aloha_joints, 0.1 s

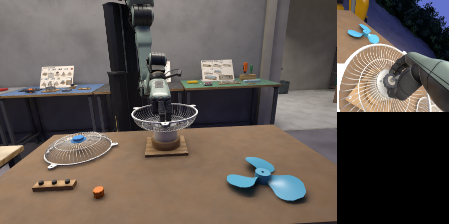R joints 27 0 127 -7 -90 10, 487 -217 128, 0 0 -100, 77 -64 0, 42, tips 11 26 148, 31 87 150, 8 87 150, -14 48 74. Torso joints 726. Base. Camera 1068 -725 390, -71 64 -29, 68 73 -4
[0.474, 0.002, 2.210, -0.130, -1.573, 0.174, 0.37, 0.011, 0.026, 0.148, 0.031, 0.087, 0.150, 0.008, 0.087, 0.150, -0.014, 0.048, 0.074, 0.726, 0.000, 0.000, 0.000]

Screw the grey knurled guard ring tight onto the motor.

[0.411, 0.014, 2.201, -0.262, -1.619, 0.351, 0.23, 0.025, 0.046, 0.144, 0.030, 0.080, 0.149, 0.007, 0.072, 0.145, -0.014, 0.049, 0.071, 0.726, 0.000, 0.000, 0.000]
